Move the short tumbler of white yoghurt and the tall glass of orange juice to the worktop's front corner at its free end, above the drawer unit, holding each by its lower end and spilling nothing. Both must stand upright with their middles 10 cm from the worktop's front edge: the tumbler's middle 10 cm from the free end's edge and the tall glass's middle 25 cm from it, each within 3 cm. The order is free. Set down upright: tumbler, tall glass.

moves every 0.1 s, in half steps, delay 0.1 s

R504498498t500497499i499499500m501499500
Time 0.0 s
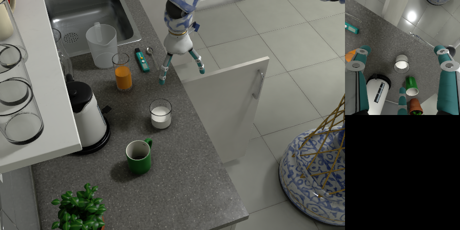C551 R502729488500600500533500406142t500418647i571541647m429541647e554666527

R503498500t500488494i496498501m504498501
Ri482490505m518490505
Ri482490505m518490505
Ri482490504m518490504
Ri482490502m518490502
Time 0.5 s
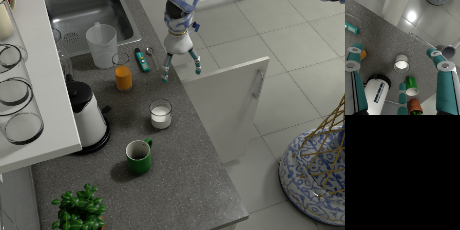C551 R502729488500600500533500406128t500407641i553531652m447531652e554666527

Ri482490501m518490501
Ri482490500m518490500
Ri482490498m515491498
Ri483490497m511493498
Rt500499499i483490495m508495497
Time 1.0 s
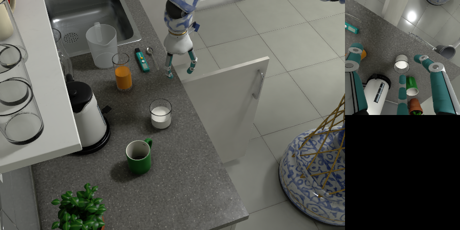C551 R502729488500600500533500406091t500406641i527516651m470517651e554666527

Rt500498499i485491496m506496497
Rt500497499i489493497m505497497
Rm504497497
Rt500498499i497498499
Rm502499499
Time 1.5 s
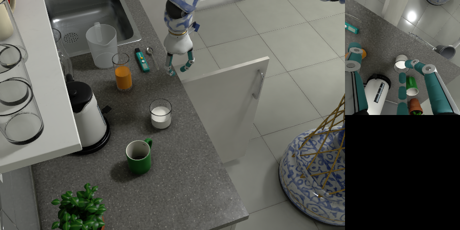C551 R502729488500600500533500406075t500403639i512507647m478512647e554666527

hold
R504496498t500499500
R507496498
hold
Rt500501500
hold
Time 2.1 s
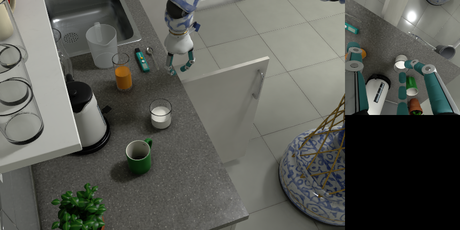C551 R503729488500600500533500406075t500402639i512507647m479512647e554667527

Rt500501500
Rt500499500
R500500497500500503500
R495510490498500509500
R489522482497500516500t500502501
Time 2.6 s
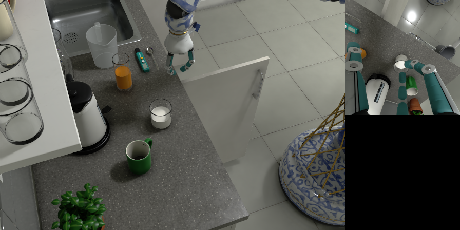C551 R502729488499600500533500406075t500401639i512507647m479512647e555667527

R488538471493500526500
R488550462489500533500t500501500
R493558459487498539500t500499499
R502562459487498539500
R508546461489496533500
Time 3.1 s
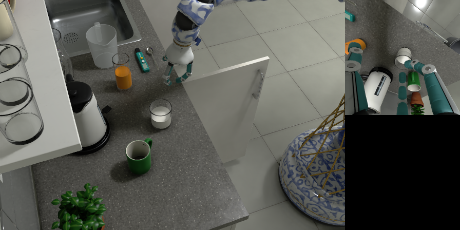C551 R499739481478597494533502406074t500403639i512507647m479512647e561682530

R509524463492494525500
R507510471494494516500
R506506484496496510500
R505508497496500507500
R506510505496504504500e525624447
